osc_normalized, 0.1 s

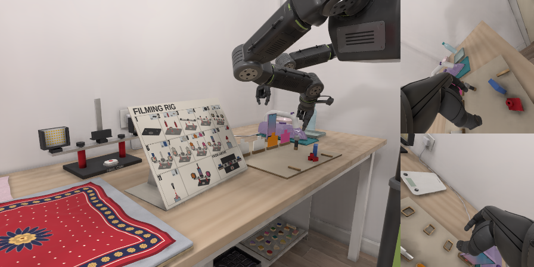R 566 -99 226, 0 0 -100, 99 13 0, 14, tips 13 21 105, 12 58 106, 5 37 62, -8 34 56, -18 33 50. L 351 -128 143, 14 9 -99, -50 87 1, 37, tips 13 -6 105, 13 -73 106, 5 -37 62, -9 -34 55, -18 -33 50. Base. Camera -318 836 356, 81 -54 -22, -55 -84 1

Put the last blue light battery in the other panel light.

[0.000, -0.002, 0.000, 0.000, 0.000, 0.000, 0.65, 0.000, 0.000, 0.000, 0.000, 0.000, 0.000, 0.000, 0.000, 0.000, 0.000, 0.000, 0.000, 0.000, 0.000, 0.000, -0.023, -0.074, -0.032, 0.001, -0.006, 0.017, 0.08, 0.000, 0.000, 0.000, 0.000, 0.000, 0.000, 0.000, 0.000, 0.000, 0.000, 0.000, 0.000, 0.000, 0.000, 0.000, 0.000, 0.000, 0.000]
